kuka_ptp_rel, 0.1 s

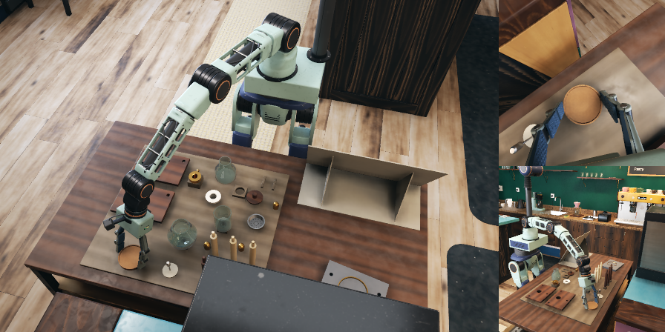R joints 22 80 -3 40 3 39 -2, 748 -301 837, 32 -14 -94, -38 -93 1, 82. Torso joints 445. Base. Camera 1267 191 2060, -61 -14 -78, -24 97 1

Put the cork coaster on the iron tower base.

PTP_REL {A1 -0.02, A2 -2.02, A3 -0.01, A4 1.37, A5 -0.02, A6 0.65, A7 -0.04}
GRIP(72.9)
